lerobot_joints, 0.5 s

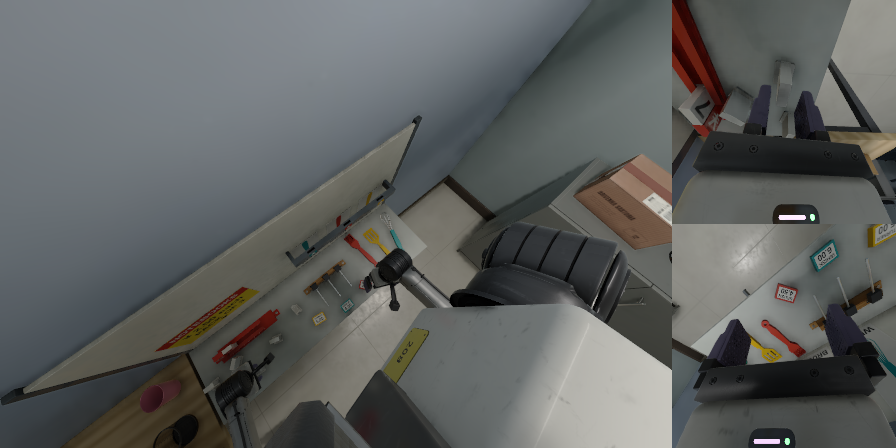R joints -38 -3 6 120 13 -87 26, 139 -217 209, -6 22 -97, 57 81 14, 94. L joints -11 21 -15 81 19 -65 84, 279 315 82, 0 0 -100, -95 30 0, 32. Torso joints 746. Base. Camera 197 -42 1036, 24 -27 -93, -75 -66 0
{"right_j1.pos": -37.9, "right_j2.pos": -3.4, "right_j3.pos": 5.9, "right_j4.pos": 119.7, "right_j5.pos": 12.9, "right_j6.pos": -86.9, "right_j7.pos": 26.0, "right_grip.pos": 100, "left_j1.pos": -11.3, "left_j2.pos": 21.1, "left_j3.pos": -15.2, "left_j4.pos": 80.8, "left_j5.pos": 18.5, "left_j6.pos": -65.0, "left_j7.pos": 84.1, "left_grip.pos": 34, "t1.pos": 745.5, "forward.pos": 0.0, "left.pos": 0.0, "turn_left.pos": 0.0}

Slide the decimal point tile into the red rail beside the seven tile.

{"right_j1.pos": -37.9, "right_j2.pos": -3.4, "right_j3.pos": 5.9, "right_j4.pos": 119.6, "right_j5.pos": 12.9, "right_j6.pos": -86.9, "right_j7.pos": 26.0, "right_grip.pos": 100, "left_j1.pos": -7.8, "left_j2.pos": 19.2, "left_j3.pos": -17.0, "left_j4.pos": 69.9, "left_j5.pos": 18.6, "left_j6.pos": -57.8, "left_j7.pos": 82.7, "left_grip.pos": 0, "t1.pos": 745.8, "forward.pos": 0.0, "left.pos": 0.0, "turn_left.pos": 0.0}
